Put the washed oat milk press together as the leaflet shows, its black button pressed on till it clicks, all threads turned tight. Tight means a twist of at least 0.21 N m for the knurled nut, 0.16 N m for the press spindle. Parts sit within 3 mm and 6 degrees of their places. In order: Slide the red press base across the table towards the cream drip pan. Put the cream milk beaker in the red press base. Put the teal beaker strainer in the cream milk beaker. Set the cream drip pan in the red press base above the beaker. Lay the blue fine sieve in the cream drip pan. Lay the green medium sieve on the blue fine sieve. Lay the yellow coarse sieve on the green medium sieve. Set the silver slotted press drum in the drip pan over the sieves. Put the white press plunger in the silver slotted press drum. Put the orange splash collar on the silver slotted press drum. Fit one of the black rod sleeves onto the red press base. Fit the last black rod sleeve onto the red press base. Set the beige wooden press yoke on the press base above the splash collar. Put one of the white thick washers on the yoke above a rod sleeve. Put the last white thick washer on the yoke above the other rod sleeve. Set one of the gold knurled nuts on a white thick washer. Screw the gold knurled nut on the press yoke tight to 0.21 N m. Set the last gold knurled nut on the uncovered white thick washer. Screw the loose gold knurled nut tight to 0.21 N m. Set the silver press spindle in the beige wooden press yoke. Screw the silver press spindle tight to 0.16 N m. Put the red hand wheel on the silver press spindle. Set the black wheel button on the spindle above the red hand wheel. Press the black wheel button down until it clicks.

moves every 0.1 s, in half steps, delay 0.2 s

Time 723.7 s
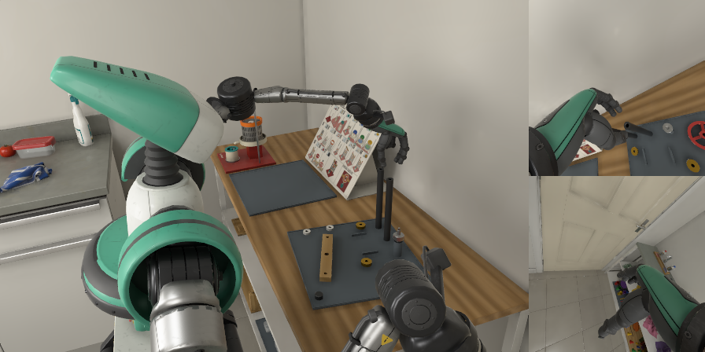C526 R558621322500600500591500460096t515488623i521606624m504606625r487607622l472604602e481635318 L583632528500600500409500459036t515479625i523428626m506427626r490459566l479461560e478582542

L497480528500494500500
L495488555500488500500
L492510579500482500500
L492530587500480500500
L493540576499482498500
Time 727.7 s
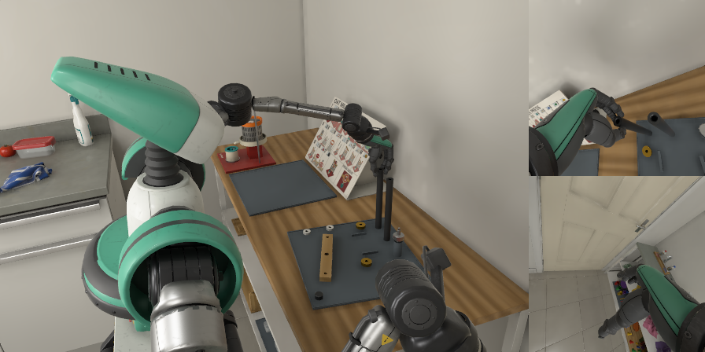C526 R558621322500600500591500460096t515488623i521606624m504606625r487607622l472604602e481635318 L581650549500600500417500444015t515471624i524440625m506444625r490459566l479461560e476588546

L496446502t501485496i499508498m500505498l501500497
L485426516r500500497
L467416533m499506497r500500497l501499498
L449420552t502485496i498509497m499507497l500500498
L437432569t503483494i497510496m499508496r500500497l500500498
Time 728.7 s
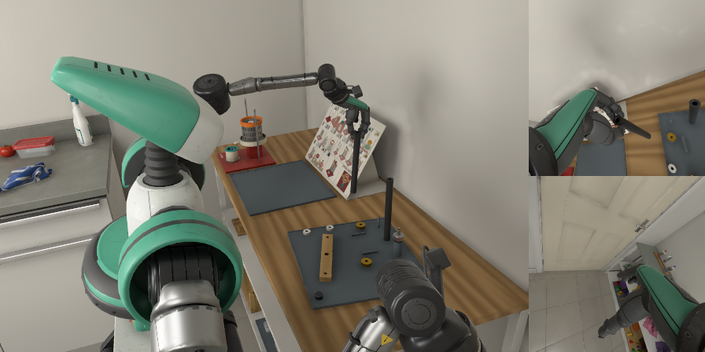C526 R558621322500600500591500460096t515488623i521606624m504606625r487607622l472604602e481635318 L564624567500600500417500445011t514468624i524441626m506443625r490459559l479460554e458581554

L428450577e453516517
L426452578
L427452576
L427448576
L429448575
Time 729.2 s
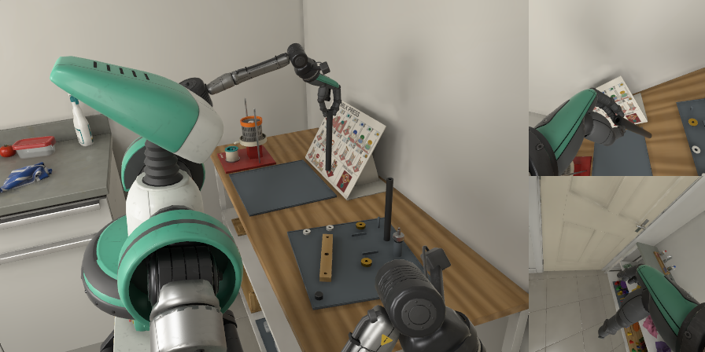C526 R558621322500600500591500460096t515488623i521606624m504606625r487607622l472604602e481635318 L545611587500600500417500445011t514468624i524441626m506443625r490458556l478458551e444585559

L430450572
L435454565
L450464549
L467474533
L483486516
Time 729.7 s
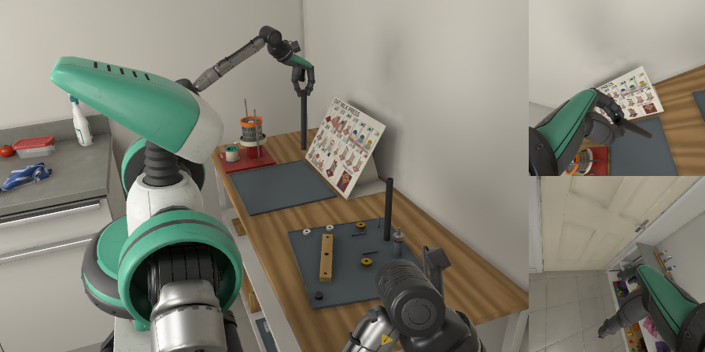C526 R558621322500600500591500460096t515488623i521606624m504606625r487607622l472604602e481635318 L527598605500600500417500445011t514468624i524441626m506443624r490458556l478458551e437585560

hold
hold
hold
R500494500 L500494500
R497480499e513496509 L499478498e496470495
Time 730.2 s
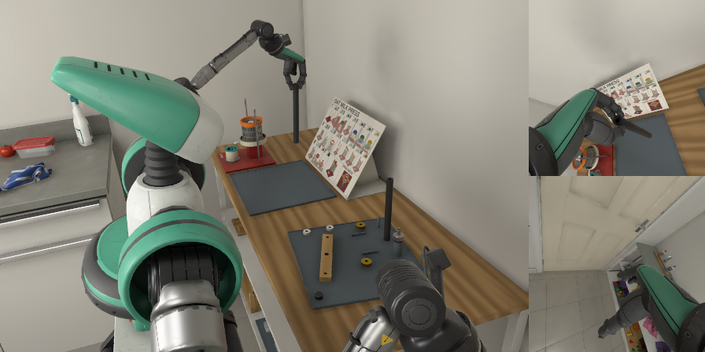C526 R558621322500600500591500460096t515488623i521606624m504606625r487607622l472604602e481635318 L523595610500600500417500445011t514468624i524441626m506443625r490458556l478458551e437584559

R497462499e519486518 L499460498i498512495m500507497r500499500e491440489
R497446499501500497500e519470518 L497442499501502497500e490422487
R497446499e517462512 L496444500e496424486
R500450500500500500500e516462510 L498450501500500500500e499434487
R503456501e510460507 L503456501e501438488
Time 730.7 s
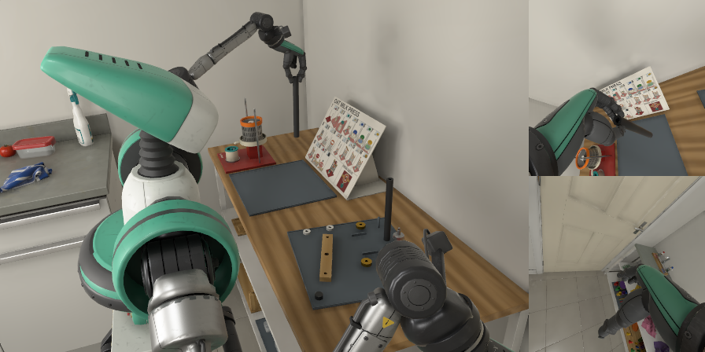C526 R558613322500600500591500460096t515488623i521606624m504606625r487607622l472604602e484632320 L523588610500600500416500445011t514468624i524441625m507443625r490458556l478458551e436574557

R503466503e501464506 L507468501e500446491
R503480501e494474505 L504480500e496458495
Re495488504 L502494499
hold
R500502500
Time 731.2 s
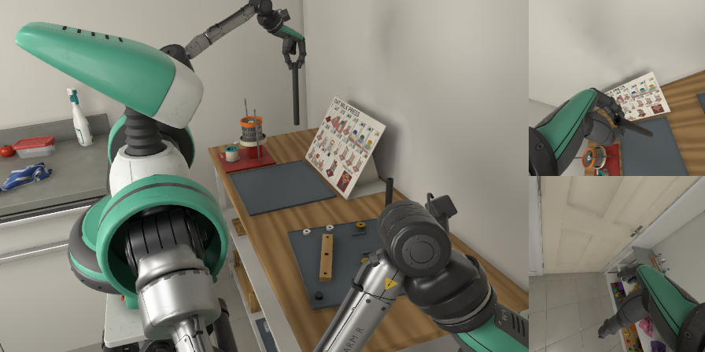C526 R558603322500600500591500459096t515488623i521606624m504606625r487607622l472604602e486622322 L523578610500600500416500445011t514468624i524442625m507443625r490457556l478458551e436559555

hold
hold
B500501500
B500506500
L498498501 B500513500
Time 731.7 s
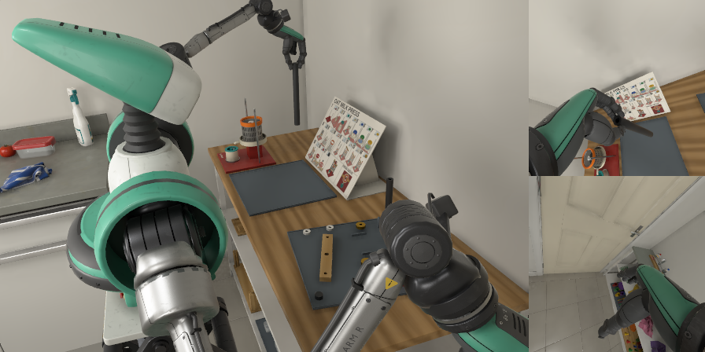C526 R558603322500600500591500460096t515488623i521606624m504606625r487607622l472604602e486622322 L523578610500600500416500445011t514468624i524442625m507443625r490457556l478458551e435558555

R498496505498500501500 Lt504482494 B500520500
L498504510498500501500 B499526500
B499533500
R499498503500500500500 L497500503 B499539500
R498498501 B499544500
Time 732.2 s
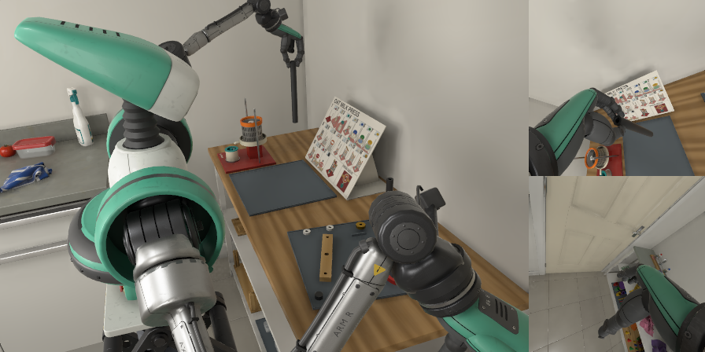C526 R556604329500600500591500460096t515488623i521606624m504606625r487607622l472604602e484622329 L521578617500600500416500445011t515468624i524441625m507443625r490457556l478458551e434558562

B499548501
B499553501
B499556500
B499558500
B499560500
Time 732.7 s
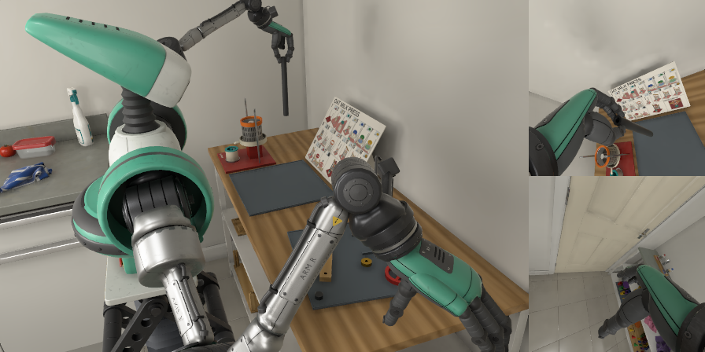C526 R549604351500600500592500460096t515488623i521606624m504606625r487607622l472604602e477622352 L514578639500600500417500445011t515468624i524441625m507443625r490457556l478458551e427558584

B499561501
B499561500
B499560501
B499559500
B499557500
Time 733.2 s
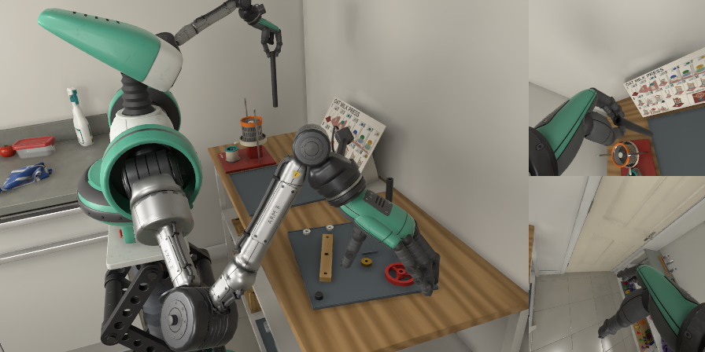C526 R540603381500600500592500460096t515488623i521606624m504606625r487607622l472604602e468622381 L504578669500600500417500445011t515468624i524441625m507443625r490457556l478458551e417558614

B499554500
B499550501
B499546501
B499540500
B500535500
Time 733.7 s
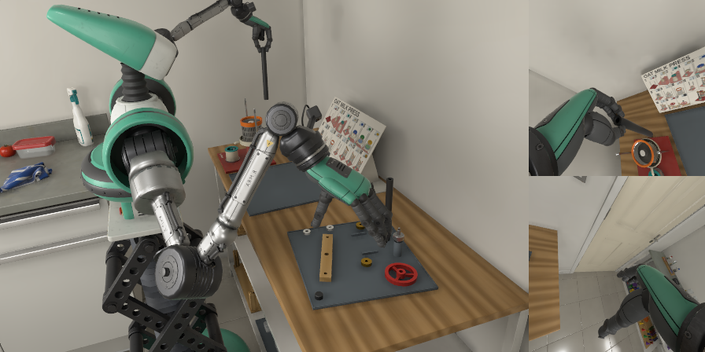C526 R532603409500600500592500460096t515488623i521606624m504606625r487607622l472604602e460622409 L495578697500600500417500445011t515468624i524441625m507443625r490457556l478458551e409558641

B500528500
B500522500
B499515500
B500509500
hold
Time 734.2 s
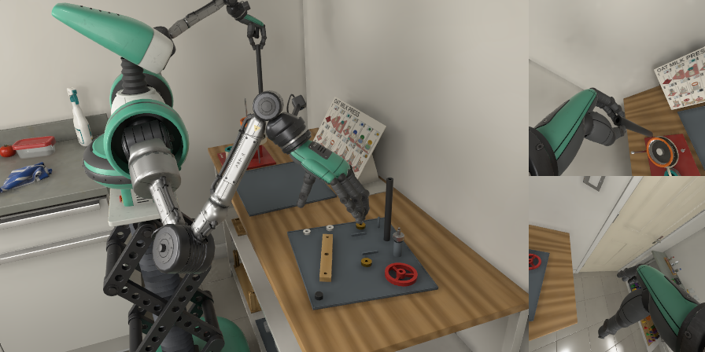C526 R527603426500600499592500460096t515488623i521606624m504606625r487607622l472604602e455622425 L490578713500600500417500445011t515468624i524441625m507443625r490457556l478458551e404558657

hold
hold
hold
hold
hold
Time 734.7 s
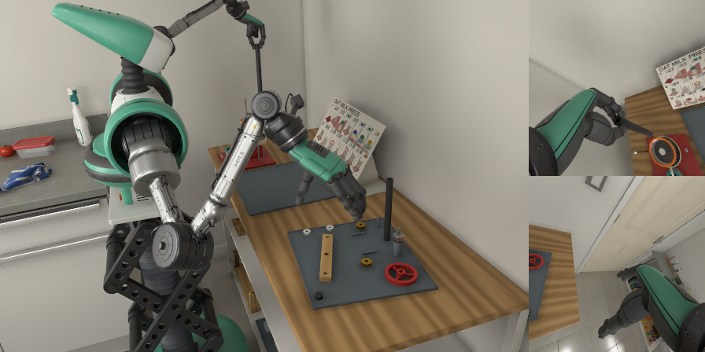C526 R526603427500600500592500460096t515488623i521606624m504606625r487607622l472604602e454622427 L490578714500600500417500445011t515468624i524441625m507443625r490457556l478458551e403558659

L486498513
L475496527
L456496547
L442496560
L438500566
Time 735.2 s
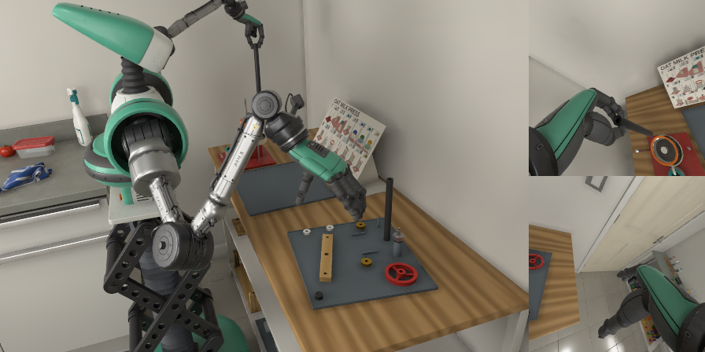C526 R526603427500600500592500460096t515488623i521606624m504606625r487607622l472604602e454622427 L487578717500600500417500445011t515468624i524441625m507443625r490457556l478458551e403558660

L443502562
L455508550500500500500
L468512535
L481516520
L490514511
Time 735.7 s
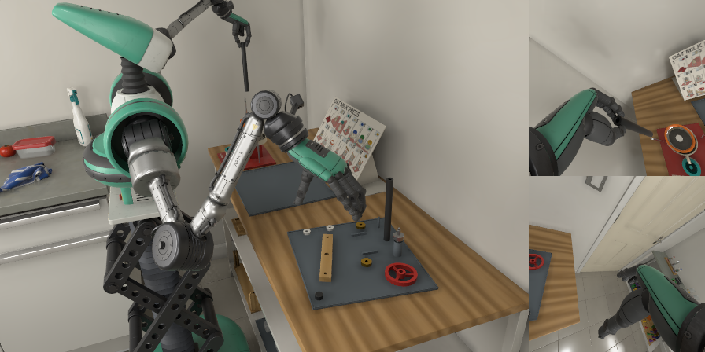C526 R526603427500600500592500460096t515488623i521606624m504606625r487607622l472604602e454622427 L473578732500600500417500445011t515468624i524441625m507443625r490457556l478458551e404560660

hold
hold
hold
hold
hold
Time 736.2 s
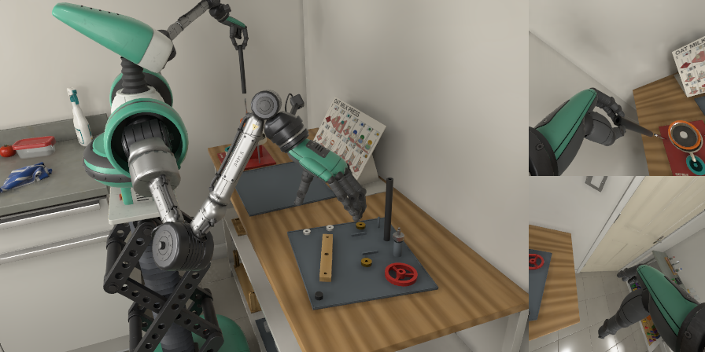C526 R526603427500600500592500460096t515488623i521606624m504606625r487607622l472604602e454622427 L471581735500600500417500445011t515468624i524441625m507443625r490457556l478458551e403561661

L499500498
L497502495502500499500i497513495m499506497
L498504490501500497500
L497506488501500497500
L497506488t503483495i497512496m500505498
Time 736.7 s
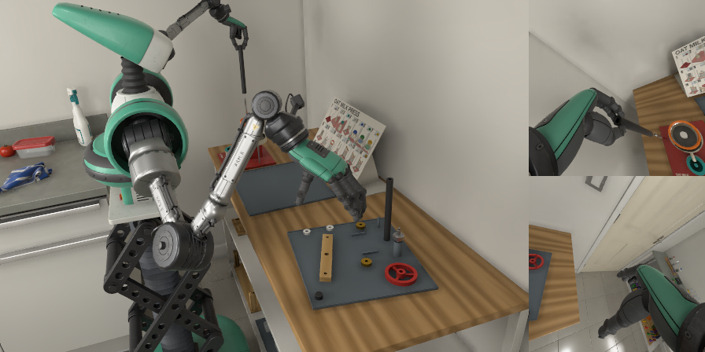C526 R526603427500600500592500460096t515488623i521606624m504606625r487607622l472604602e454622427 L471581735500600501417500445011t515468624i524441625m506443625r490457556l478458551e402562661

L498506490502500499500t503488496i497510496m500503499
L500504491
L501506493i498510496
L499506494t503487496
L498506496
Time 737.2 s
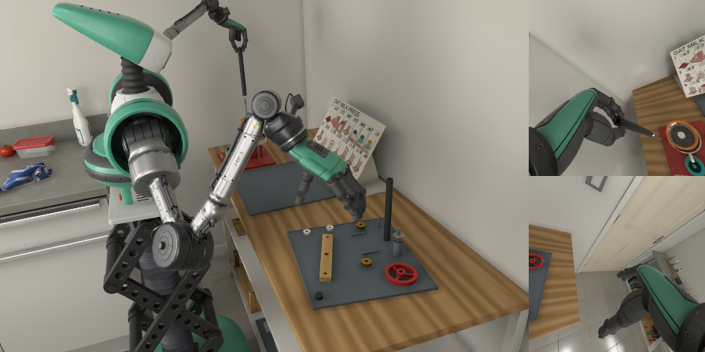C526 R526603427500600500592500460096t515488623i521606624m504606625r487607622l472604602e454622427 L471583732501600502417502445012t515469624i523441625m506443625r490457556l478458551e396565662

L497506499
L499506498
L499508498
L500510500
L500512500
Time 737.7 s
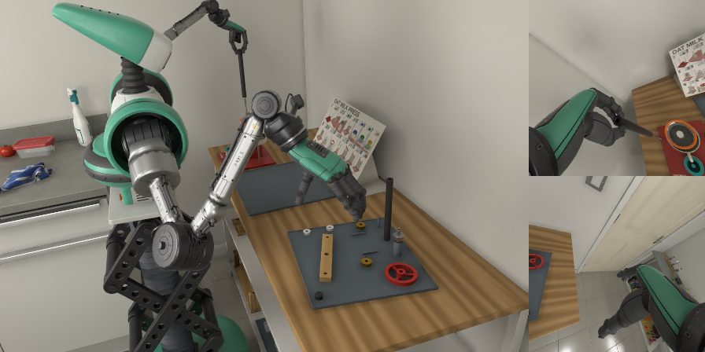C526 R526603427500600500592500460096t515488623i521606624m504606625r487607622l472604602e454622427 L470585731501600501417502445011t515469624i524442625m506443625r490457556l478458551e394566663

L500512500
L500510500
L500510500
L500510500
L498510501
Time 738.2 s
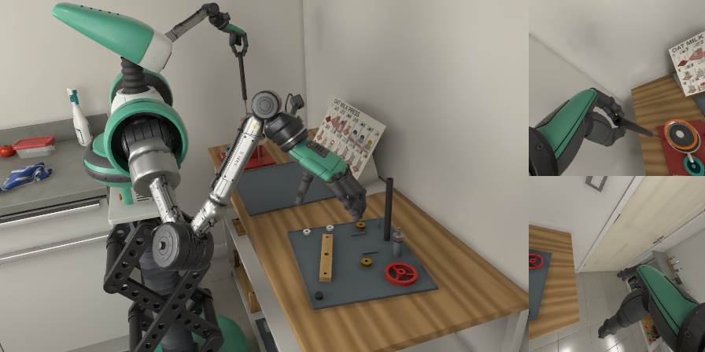C526 R526603427500600500592500460096t515488623i521606624m504606625r487607622l472604602e454622427 L470588731501600502417502445011t515469624i524442625m506443625r490457556l478458551e393568663

L500510500
L500508500502500499500
hold
hold
hold
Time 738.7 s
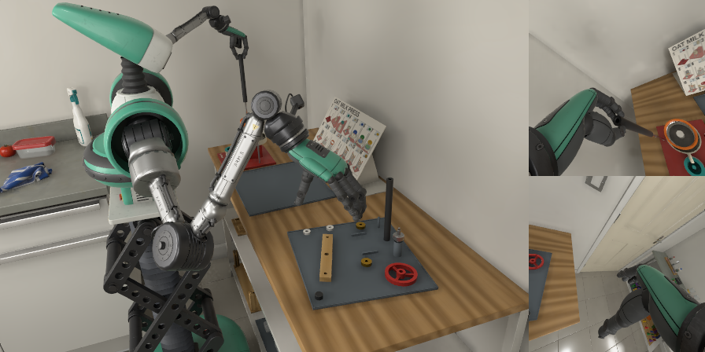C526 R526603427500600500592500460096t515488623i521606624m504606625r487607622l472604602e454622427 L470590731502600502417503445011t515469624i524442625m506443625r490457556l478458551e392570664

L499512498
L500528500
L498552501
L498570501
L498582501t502487497
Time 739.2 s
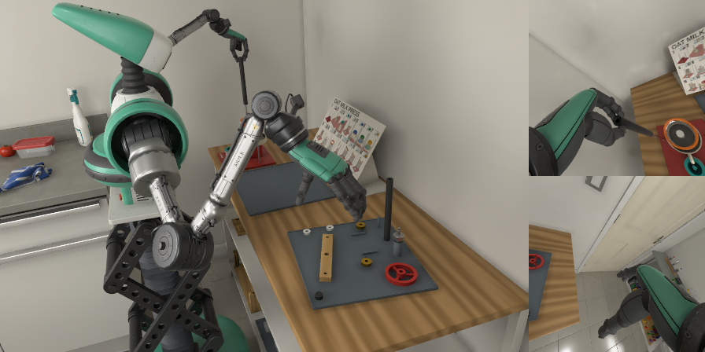C526 R526603427500600500592500460096t515488623i521606624m504606625r487607622l472604602e454622427 L470594731502600502417503445011t515469624i524442625m506443625r490457556l478458551e390572664

L498582501
L498584501
L498584501
L498584501
L498584501t502486495
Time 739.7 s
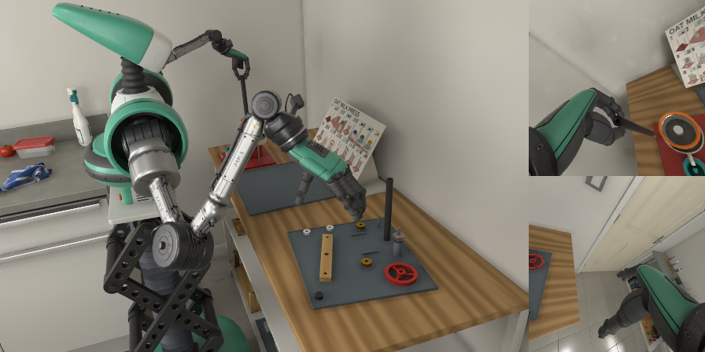C526 R526603427500600500592500460096t515488623i521606624m504606625r487607622l472604602e454622427 L470615731502600502416503445011t514469624i524442625m506443625r490457556l478458551e386583665

L496586502498498501500t502484495i497512496m500505498
L496582502t502482494i497513495m500506497
L496574502500500500500i497514495
L496566502
L496556502
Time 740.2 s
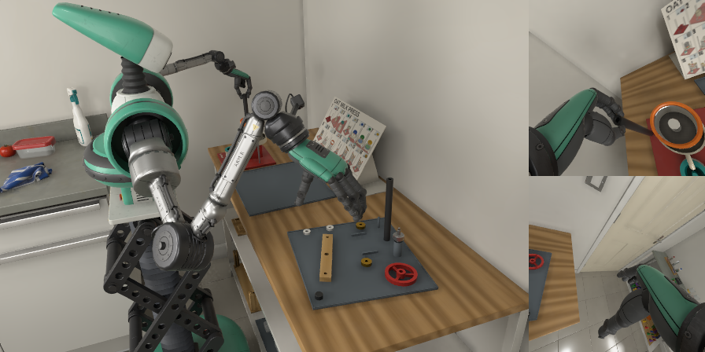C526 R526603427500600500592500460096t515488623i521606624m504606625r487607622l472604602e454622427 L470637731501600501417502445011t515468624i524440626m506443625r490457556l478458551e383589665

L496544502
L496530502
L496520502
hold
hold
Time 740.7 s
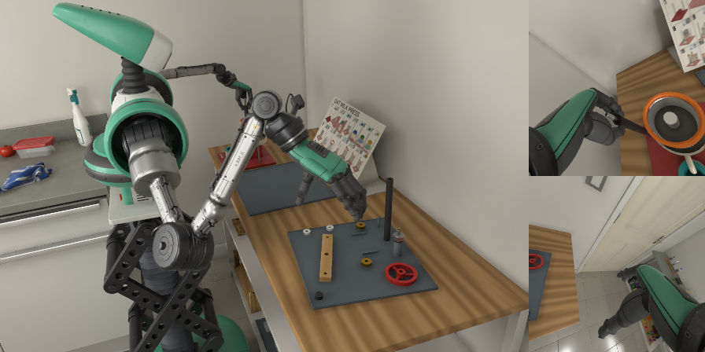C526 R526603427500600500592500460096t515488623i521606624m504606625r487607622l472604602e454622427 L470648731502600501417502445011t515467624i524440626m506443625r490457556l478458551e383590665

L496500502
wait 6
L495498503
hold
Le500502500
L495500503e500502500
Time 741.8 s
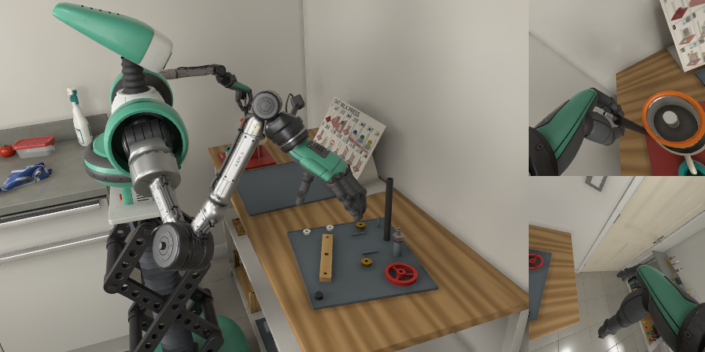C526 R527603427500600500592500460096t515488623i521606624m504606625r487607622l472604602e454622427 L470649731502600501417502445011t515467624i524440626m506443625r490457556l478458551e384590665

Le497508499
Le501580493
Re498500501 Le504598489
L502504499t501488495m500503499e516602488
Lt502495498i497517494m500502499e525586488
L503502492t502500500i499505499m500501500
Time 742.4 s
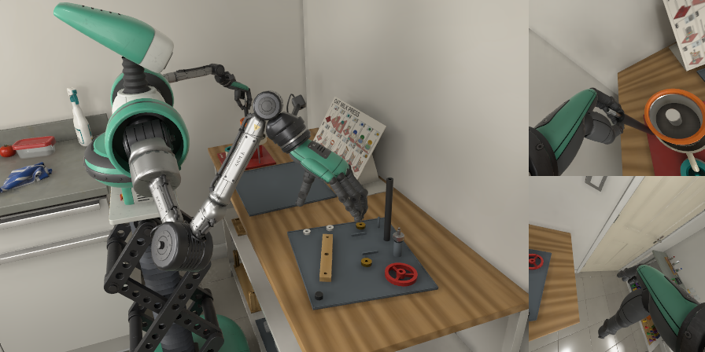C526 R527603427500600500592500460096t515488623i521606624m504606625r487607622l472604602e454621426 L468648732502600502417503444003t515460622i525436627m506448622r490457556l478458551e382598664

L501500488t502501501i501497501m500499500e505518496
L501500488498500501500t502502501i501496501m500497501
L501498493t503503501i501497500m500496501
L501476497t503502500i500498499m500496500
L501448497500502500500t503505500i499495499m500492501r500500501l500500501
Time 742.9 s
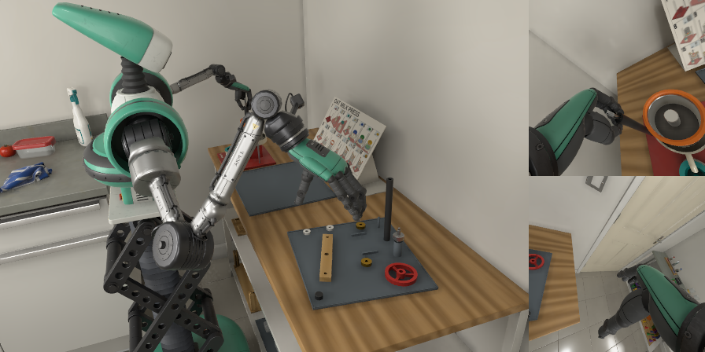C526 R526603427500600500592500460096t515488623i521606624m504606625r487607622l472604602e454622427 L470649731502600502417503445006t512462622i525434627m506448622r490457556l478458551e385609663

L506414495500506500500t502514501i499492499m500483501r500500503l501502503
L514398487500508500500t502518501i499494499m500480501r500501504l501502505
L532422459500508500500t500512501m500487501r500502507l500501503
L553460429498508501500t499504501i500500499m500497501l500500502e510496502
L565488411499508503500i500501500r500501504l500500502
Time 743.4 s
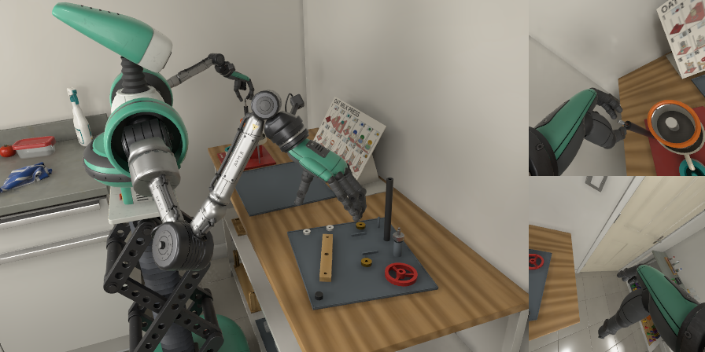C526 R526603427500600500592500460096t515488623i521606624m504606625r487607622l472604602e454622427 L472634730502600501415503448032t516475624i524427626m506431624r490458559l479460554e386603664

L567494407498508501500t500498500r500500502
L564496404500508500500r500500502
L563496403500510500500t500499500l500500502
L563498403500510500500
L564498404497508499500
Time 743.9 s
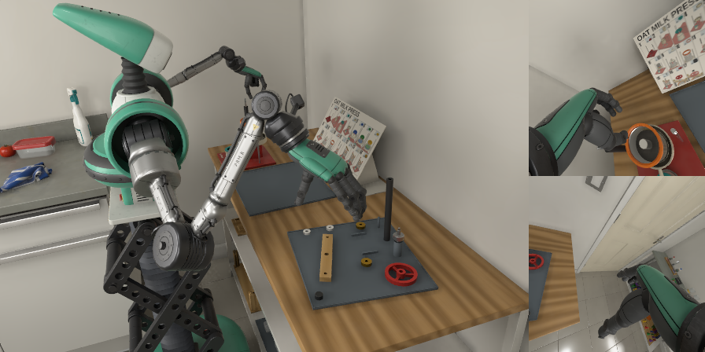C526 R526603427500600500592500460096t515488623i521606624m504606625r487607622l472604602e454622427 L487629708501600501411502454037t515479624i524427626m506428625r490460565l478460557e390604665

L563498403498508501500l501500501
L563498403500508500500
L563498403500508500500
L561500403498510501500l500501501
L560500402498510501500
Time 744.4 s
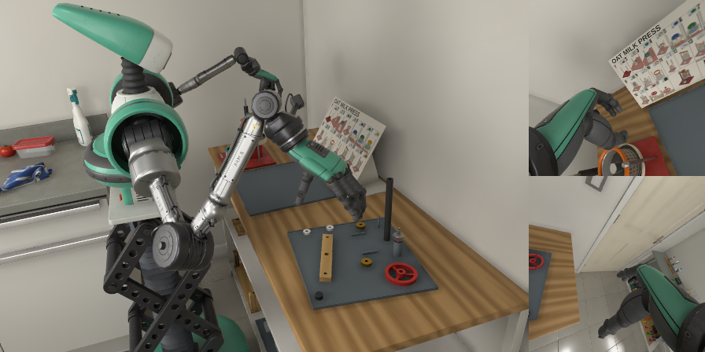C526 R526603427500600500592500460096t515488623i521606624m504606625r487607622l472604602e454622427 L503628683501600501408502461036t515479625i524427626m506428625r490460566l479460559e402611663

L562502401500508500500
L562502401500508500500
L562502401500510500500
L561502403500510500500
L560502402499508498500
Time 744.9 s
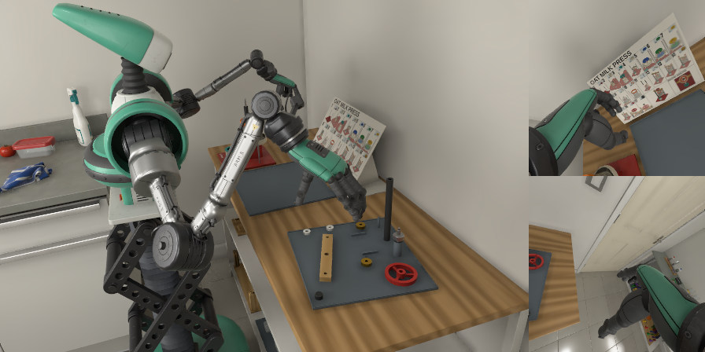C526 R526603427500600500592500460096t515488623i521606624m504606625r487607622l472604602e454622427 L519628657501600501405501468036t515479625i524427626m506428625r490460566l478461560e419617657

L560504402497508499500
L560506402498508501500
L560504402500508500500
L562504401500508500500
L562504401500508500500
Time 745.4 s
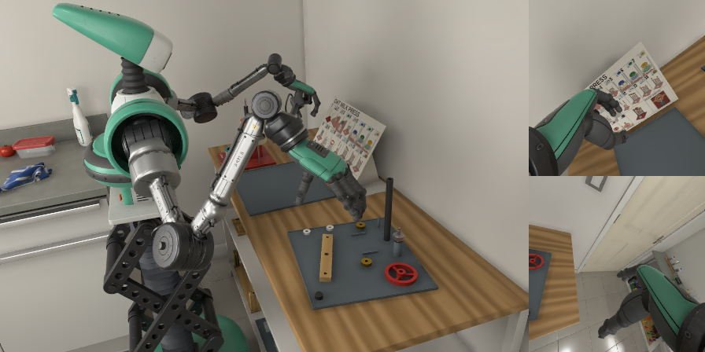C526 R526603427500600500592500460096t515488623i521606624m504606625r487607622l472604602e454622427 L535629632500600500403500476036t515479625i524427626m506428625r490460566l478461560e437619647

L560506402499510498500
L560506400499510498500
L558506401500508500500
L560506400500508500500e551466435
L560506402499508498500e546460433
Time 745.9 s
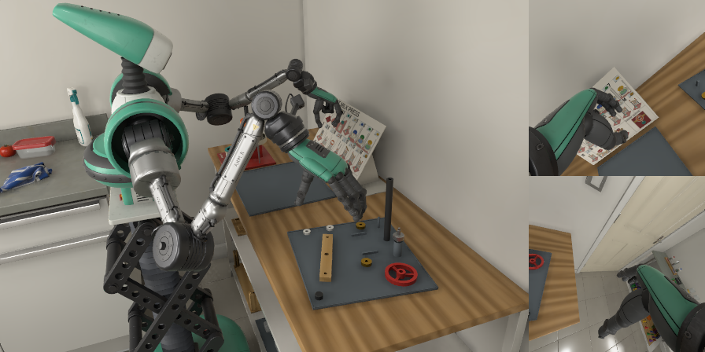C526 R526603427500600500592500460096t515488623i521606624m504606625r487607622l472604602e454622427 L550630606500600499401500484036t515479625i524427626m506428625r490460566l478461560e454617631

L558506405499508498500
L555506409499508498500
L543506427499506498500
L530504451
L516502477e510480478
